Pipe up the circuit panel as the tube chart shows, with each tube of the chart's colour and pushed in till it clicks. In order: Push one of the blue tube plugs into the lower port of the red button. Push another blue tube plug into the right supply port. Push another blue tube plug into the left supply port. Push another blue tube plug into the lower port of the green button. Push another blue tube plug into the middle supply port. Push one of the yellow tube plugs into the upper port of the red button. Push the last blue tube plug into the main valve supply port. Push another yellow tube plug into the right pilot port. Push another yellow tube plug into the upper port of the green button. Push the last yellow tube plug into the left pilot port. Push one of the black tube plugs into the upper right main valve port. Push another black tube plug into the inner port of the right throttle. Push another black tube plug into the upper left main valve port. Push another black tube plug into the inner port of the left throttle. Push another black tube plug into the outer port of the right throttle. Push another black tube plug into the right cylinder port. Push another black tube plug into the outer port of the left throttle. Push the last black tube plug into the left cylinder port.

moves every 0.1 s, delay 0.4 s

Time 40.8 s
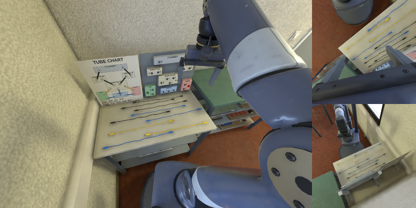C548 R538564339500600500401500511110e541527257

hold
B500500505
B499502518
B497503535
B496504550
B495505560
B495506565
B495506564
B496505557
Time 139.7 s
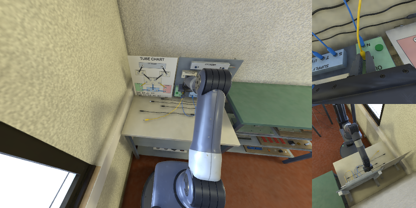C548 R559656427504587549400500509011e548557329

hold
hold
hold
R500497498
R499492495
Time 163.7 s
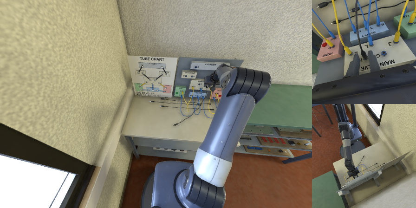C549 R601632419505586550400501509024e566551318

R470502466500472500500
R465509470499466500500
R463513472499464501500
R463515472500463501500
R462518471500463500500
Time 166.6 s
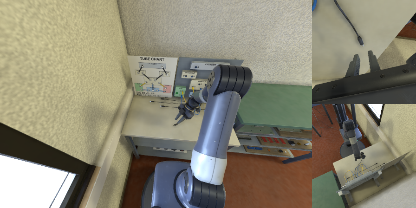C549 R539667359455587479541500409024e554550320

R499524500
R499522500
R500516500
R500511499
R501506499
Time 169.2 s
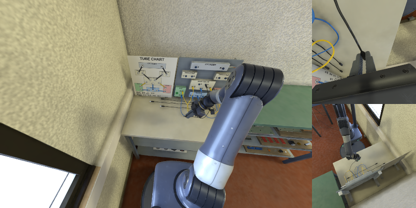C549 R559656365450586504492500400011e562545311

R548461528501533500500
R548461531501533500500
R547463534500531500500
R546465535500530500500
R545470534501530500500
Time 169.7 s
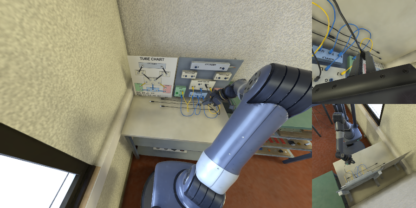C549 R585634378462586533434500425011e566539300

R544475532501529500500
R541486527501528500500
R537496522501525499500
R528501516501519499500
R518501510500513500500
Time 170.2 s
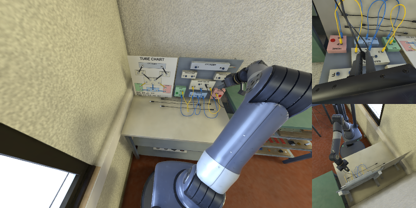C549 R611615396486586549404500473011e570541301

R508500504500506500500
hold
hold
hold
hold
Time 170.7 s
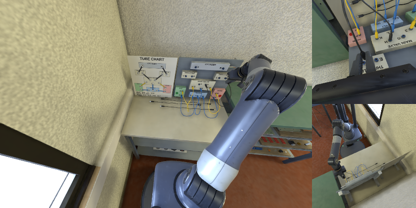C549 R626613405504586551400500509011e575547308

hold
R499500499
hold
R499499499
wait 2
R494502503
R489504508
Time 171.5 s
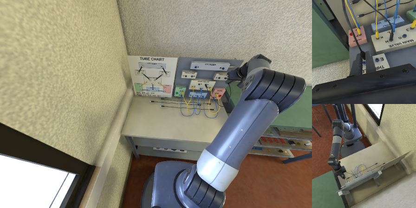C549 R626613406505586551400500509011e575548308

R484506512
R483506514
R488504514
R495501512500500499500
R499500509
R500500509500500500500
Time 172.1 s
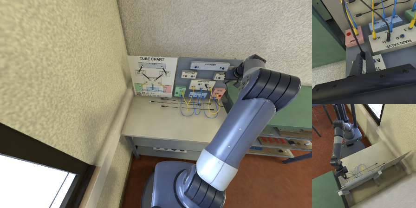C549 R622615409504586551400500509011e573548310

R501499508
R501499508
R501499510
R500499512
R500499512
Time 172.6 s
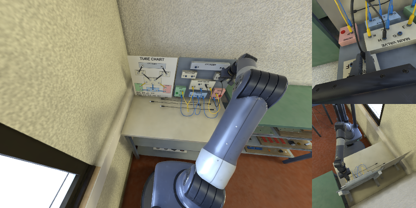C549 R619617416505586551400501509011e573551315

R501499512
R500499509
hold
hold
R500499502
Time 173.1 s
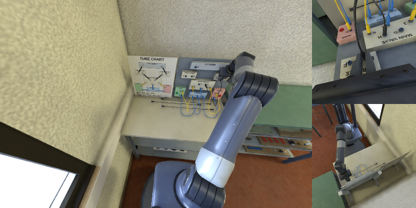C548 R620617420505587549400500509011e574555319

R500499497
R499499496
hold
R499499497
hold
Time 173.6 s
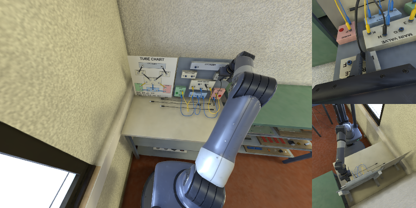C548 R620617420505587549400500509011e574555319

R499499497500500500513
hold
hold
hold
R500499498
R500495496
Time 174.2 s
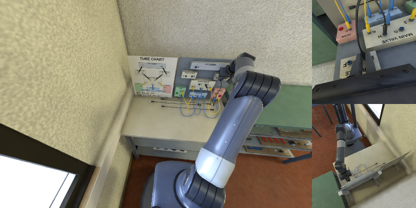C549 R620617419505586551400501509013e574554317

R499489492
R498482483
R495476474500499500500
R485476470500494500500
R471479472499489500500
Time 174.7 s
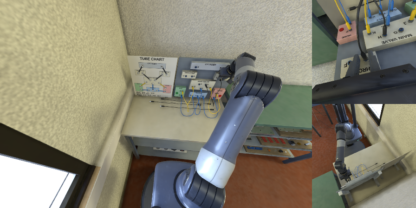C549 R620616418505586551400501509024e573553316

R455483482499482500500
R442487493500476500500
R435495500500472501500
R433500501499471501500
R433507502499471500500
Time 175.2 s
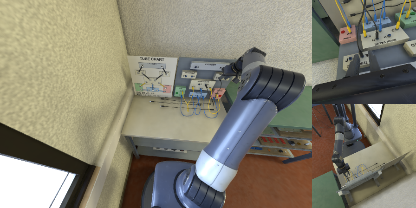C549 R613605406501586551400501501024e568543305

R433512501500471500500
R438520501500473501500
R446528501499476500500
R455541501499480500500
R463550500500484501500
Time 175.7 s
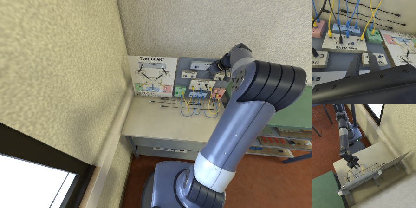C549 R579604405477586545412501453024e559539303

R468556499500486501500
R468558499500486500500
R469557500500486500500
R468556500500486500500
R465550499500485500500
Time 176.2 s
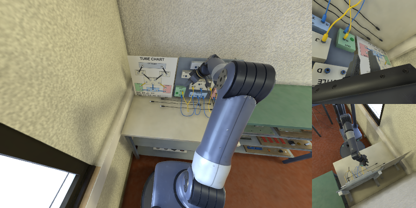C549 R552622406461587531438500421024e554543311

R461542499501483500500
R458534500501482500500
R459527500500482500500
R468519500500486500500
R480512499500491500500
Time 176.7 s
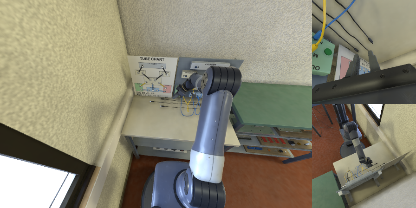C549 R534653406454587519462500407024e550554326

R491504499500496500500
hold
R500499499
hold
hold
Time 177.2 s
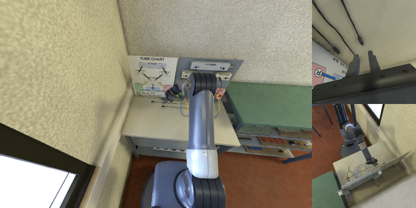C549 R515667406450587505489500401024e543565335

hold
R501499499
R502498499
hold
R501499499
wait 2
R500506500
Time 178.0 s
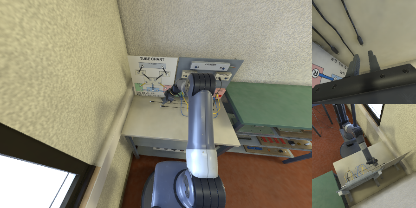C549 R515667407450587505490500400024e542566336

R501515500
R501522500500499500500
R501524501
R501521500
R501515499
R501510499501500500500
R500506500
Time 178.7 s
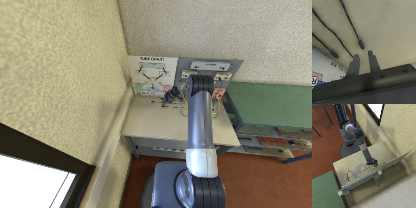C549 R515673407450587504491500400024e542569338

R500502499
hold
hold
R500500499500500500494
R501499500500500500476
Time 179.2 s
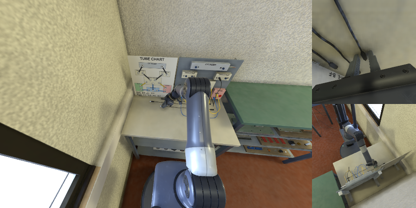C549 R515681407450587504491500400024e543574341

hold
hold
hold
R500498499
R500494498
R499488498
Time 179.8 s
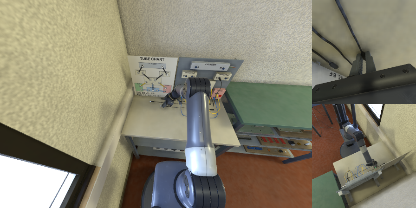C549 R515681407450587504491500400011e543574341

R495480497500502500500
R488472494500504500500
R476468489500507500500
R467467485500510500500
R462467482500512500500
R459465481500513500500
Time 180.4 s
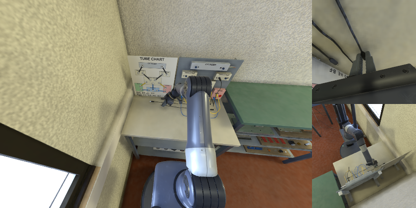C549 R514676407450587505490500401011e542571339

R458466481500513501500
R459467481500513501500
R460466481500513500500
R462465481500514500500
R472462481500516501500
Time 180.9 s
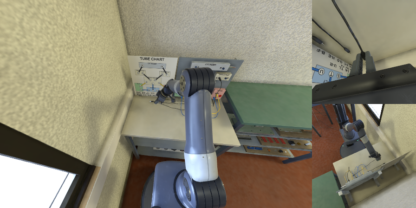C549 R496658399453587515471500404011e532554326

R484457481500517501500
R497452481500520500500
R507450482499522500500
R511448482499523501500
R512448481500523500500
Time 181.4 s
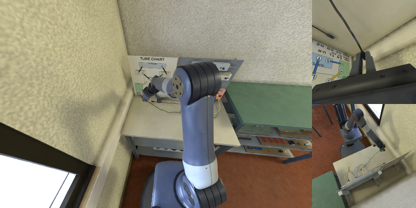C549 R476640390458587527447500415011e524541308

R512448481500523500500
R513449482499523500500
R517453484499522500500
R522460487500520500500
R532475495500517500500
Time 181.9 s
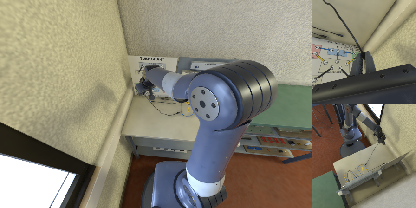C549 R478613380472586542418500443011e529530285

R542490503499514500500
R551500509499512500500
R555505511500511500500
R556507511500511499500
R555507511500510499500
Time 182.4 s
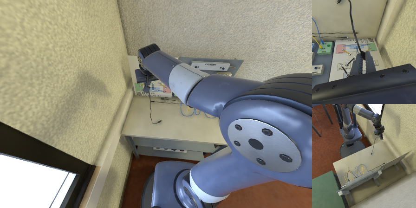C548 R489590373489586549402500479011e536527271

R556506513500510500500
R557507514500509500500
R558509517500506499500
R558510520501503499500
R559513522
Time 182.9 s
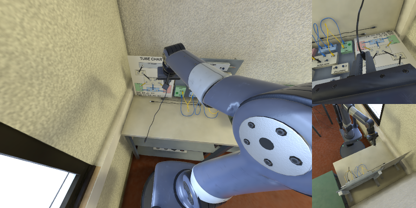C548 R518593378499587550400500499011e539527268

R558517523
R556524523500501499500
R552530522
R547537520
R542541517
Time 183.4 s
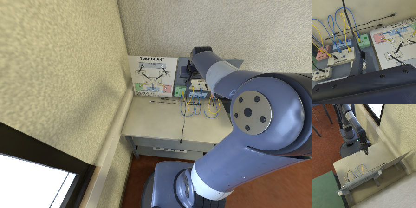C548 R549598388504587550400499509011e542528276

R539540516
R537535516
R534527517
R531521516
R523513511
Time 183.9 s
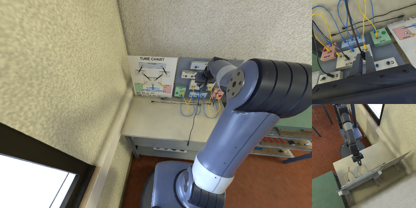C549 R576616399505587550400500509011e551534295

R515507506
R507503503
hold
hold
hold
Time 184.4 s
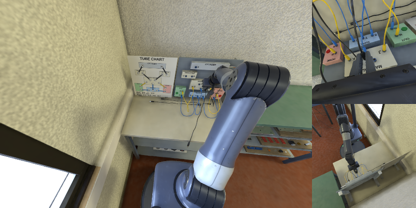C549 R593630408504587550400500509011e560542308

hold
hold
R499499499
hold
hold
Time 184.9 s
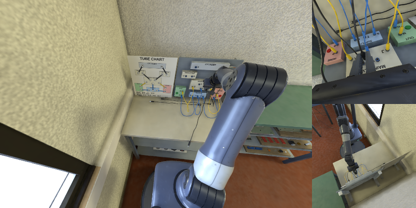C549 R595631409505587550400500509011e562543309

hold
R495502503
R489505508
R484507512
R483507514
R488505514
R495502512
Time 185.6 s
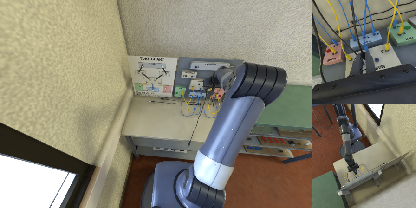C549 R594631409505587550400500509011e561543310

R499500509
R500498509
R501499508
R501499508
R501499510
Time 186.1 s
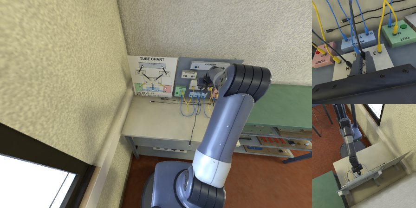C549 R587634416505587550400500509011e559547315

R501499512
R501499512
R501499513
hold
hold
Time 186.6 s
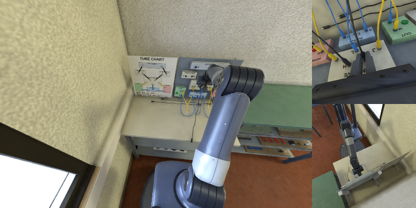C548 R588634421505587549400500509011e560550319

R500499503
R500499498
R500499496
hold
hold
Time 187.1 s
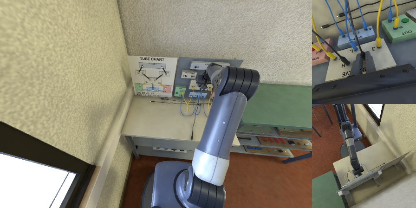C548 R588634423505588548400500509011e560552321

R500499497500500500513
hold
R500498498
hold
hold
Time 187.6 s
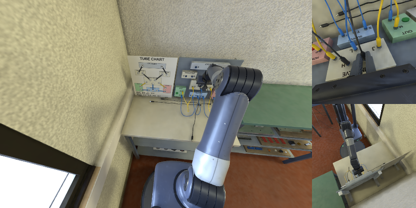C549 R588634422505586550400500509011e560550319

R500495496
R499489492
R498481483
R497477473500498500500
R496478464498493500500
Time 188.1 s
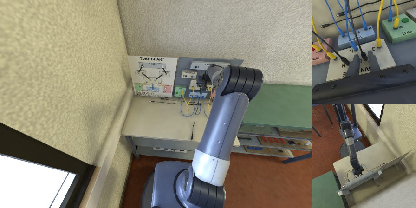C549 R588634422505587550400500509024e560550319

R494483460495487501500
R492488462492479500500
R490493465489472500500
R490497468489468499500
R490498469490465498503
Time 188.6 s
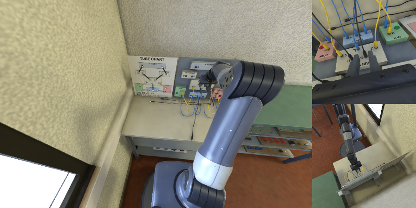C549 R586624409502587549400501502024e558542309

R490500468493465498500
R490503467495464499500
R489506467497464500500
R489507467498464501500
R490510467499465501500
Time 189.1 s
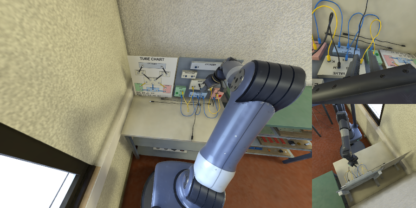C549 R581621391482594528414499449027e559538302

R491516466499465502500
R491527467500465505500
R491539468500465508500
R491548468498467510500
R491552468497467511500
